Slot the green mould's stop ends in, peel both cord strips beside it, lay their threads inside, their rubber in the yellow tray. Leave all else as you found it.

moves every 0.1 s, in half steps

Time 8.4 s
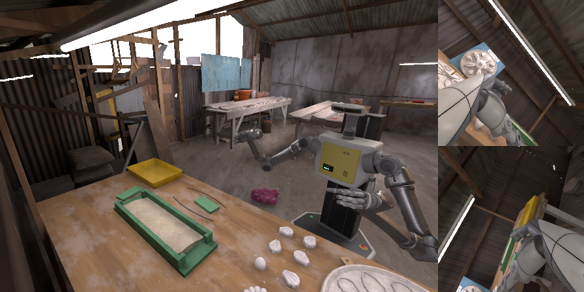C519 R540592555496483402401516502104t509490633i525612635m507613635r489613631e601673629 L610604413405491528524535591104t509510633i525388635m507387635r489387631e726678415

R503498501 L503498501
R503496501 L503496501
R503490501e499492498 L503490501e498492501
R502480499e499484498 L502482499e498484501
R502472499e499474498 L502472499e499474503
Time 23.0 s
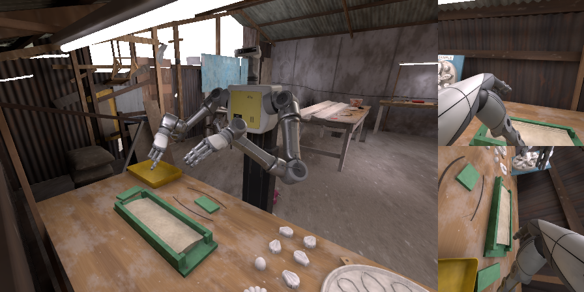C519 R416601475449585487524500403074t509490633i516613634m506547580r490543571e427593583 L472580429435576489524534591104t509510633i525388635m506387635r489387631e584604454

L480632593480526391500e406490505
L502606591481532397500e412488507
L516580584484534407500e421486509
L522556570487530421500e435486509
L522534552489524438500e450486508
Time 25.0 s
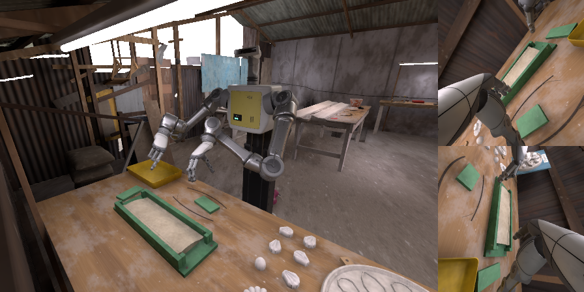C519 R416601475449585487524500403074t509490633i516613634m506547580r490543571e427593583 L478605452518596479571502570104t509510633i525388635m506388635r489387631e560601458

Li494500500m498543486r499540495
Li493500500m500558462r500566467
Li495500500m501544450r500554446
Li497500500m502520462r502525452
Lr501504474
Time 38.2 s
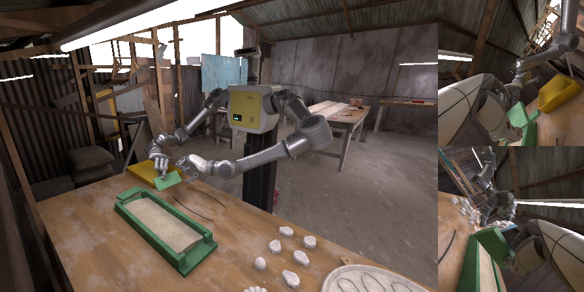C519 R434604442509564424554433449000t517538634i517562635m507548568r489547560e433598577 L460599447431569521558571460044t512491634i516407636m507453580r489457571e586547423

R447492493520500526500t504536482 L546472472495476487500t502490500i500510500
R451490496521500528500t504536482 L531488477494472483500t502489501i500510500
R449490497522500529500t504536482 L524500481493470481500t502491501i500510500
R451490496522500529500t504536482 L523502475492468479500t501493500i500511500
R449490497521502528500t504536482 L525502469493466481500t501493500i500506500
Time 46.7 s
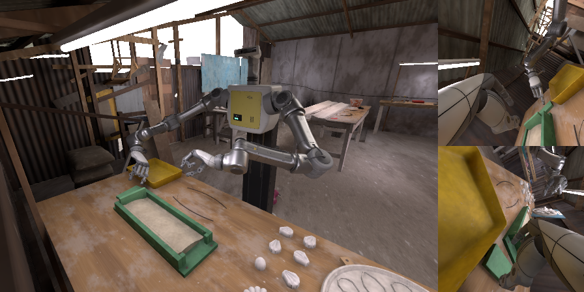C519 R391627476472583452584496445049t511506634i516595635m507547580r489543571e415577593 L463592439423564505556570456014t515471634i516428636m507453581r489457572e601585439

R500522496 L495494512488500513500
R502510499
R500500500 L502498504498500501500
L501498502
L501498502
R503498501
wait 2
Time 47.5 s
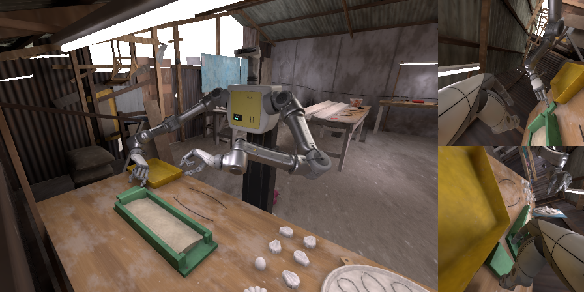C519 R391629476472583452583497445049t511506634i516595635m507547580r489543571e416578592 L462592440421562502554570453014t515471634i516428636m507453581r489457572e600588440

R498514496
R495528491t500501500i500497500
R495536489500502500500t501505500i501494500
R495532491t501508500i500491500
R498520496t501510500i500490500
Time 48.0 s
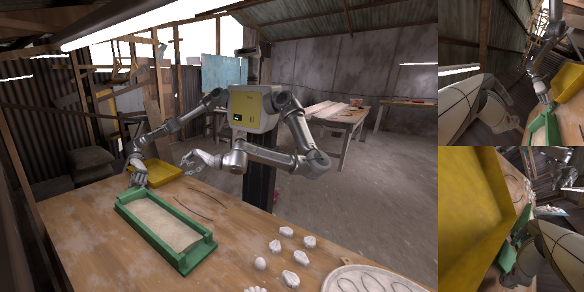C519 R390636473471583452583497444042t512510634i516589635m507547580r489543571e418581588 L462592439421562502554570453014t515471634i516428636m507453581r489457572e600588440

Rt502510500i500494500
Rt501509500i500499500
R503498501t500513499i501485499m500500499r500500499
Rt502527495i504468493m500500496r500500497
Rt503539489i506456486
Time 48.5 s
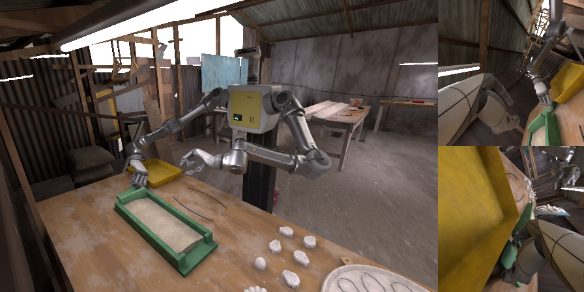C519 R390637473471583452583497444034t513516634i516585635m507547579r489544570e418581587 L462592440421562502554570453014t515471634i516428636m507453581r489457572e600588440

Rt503540488i505459486m500500497r500500497
Rt504543487i506457485m500500497r500500497
R501494502t504542487m500500497r500500497
R504478503t503542487m500500497r500500497 L501498502
R505458504t503541487m500500497r500501497 L499500503
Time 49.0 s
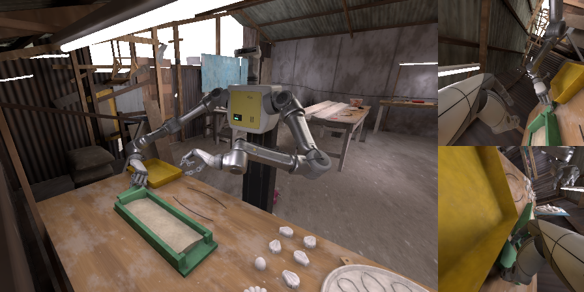C519 R390636473471583452583497444032t513517634i521584636m507548573r489544565e418581588 L462592439421562503554570453014t515471634i516428636m507453581r489457572e600588440

R505428506t504541487i501456484m500500497r500501497e480468510 L499500503
R510406506499500498500t504541487m500500497r500501497e476458515 L499500503
R527400500495500494500t504540487i501457484m500500497r500501498 L498500501
R548410489491502487500t504539488i503459486m500501498 L498502501
R572440479485504479500t504537490i501461487m500501498r500502499 L496502502
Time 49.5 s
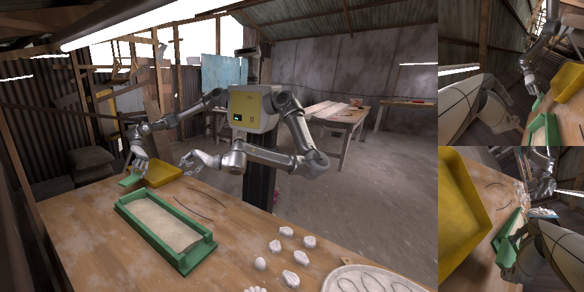C519 R395615473474583450582491444033t513517634i522584636m507548569r489545561e413573593 L461592439421562503554570453014t515471634i516428636m507453581r489457572e599588440

R588466471479506472500t505539488i500459485 L496502502
R597484466477508469500t505539489i503460487 L496502502
R597488466477508469500t505536490i506464489 L497502504
R597490466476506470500t504533492i505467491 L497502504
R595490467476506472500t504530493i504469492 L496502502
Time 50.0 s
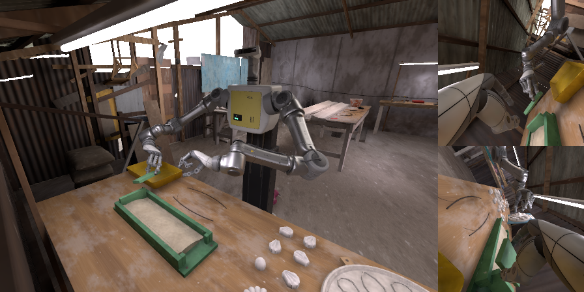C519 R419609464491576436572461443034t513516634i517584635m507549567r489547560e420585594 L460594440421562503554570453014t515471634i516428636m507453581r489457572e598589441

R597490466476508472500t504530493 L496502502
R598490468476508472500t504530493 L498502501
R596492469478506471500t504531493i503468491 L498502501
R592492469479506472500t505535491i504464489
R572492474482506478500t505538490i505462488 L499500503
